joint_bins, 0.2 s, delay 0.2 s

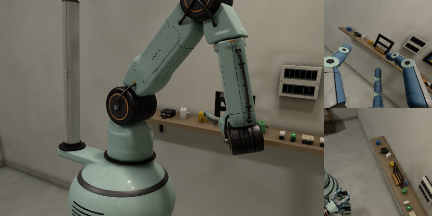R joints 96 32 131 59 97 -74, 164 -256 225, 89 43 -13, 42 -90 -9, 74, tips 0 -75 147, 26 15 150, -26 15 150. Torso joints 291. Base. Camera -694 -513 533, 82 49 -30, 51 -86 -1

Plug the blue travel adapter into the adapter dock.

128 128 128 128 128 128 94 128 127 128 128 128 128 128 128 128 128 128 128 128
